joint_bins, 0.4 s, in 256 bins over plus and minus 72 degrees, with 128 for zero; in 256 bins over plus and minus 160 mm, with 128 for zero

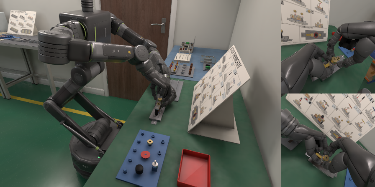R joints 105 62 -112 112 59 -53 58, 509 -270 71, -1 -1 -100, 100 10 -1, 20, tips 14 28 124, 24 62 126, 6 63 125, -10 43 57, -22 41 52. L joints 66 -2 -83 60 91 -17 41, 513 -267 34, -32 -82 -47, -93 36 0, 6, tips 15 -32 124, 15 -61 125, 7 -44 65, -10 -42 57, -21 -41 52. Torso joints 253. Base. Camera 627 -962 491, -25 83 -50, 95 30 1

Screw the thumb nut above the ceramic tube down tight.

126 130 130 111 186 143 31 62 129 129 128 128 130 127 128 128 128 128 128 132 128 127 132 128 128 128 128 128 128 128 0 128 128 128 128 128 128 128 128 128 128 128 128 128 128 128 128 128 128 128
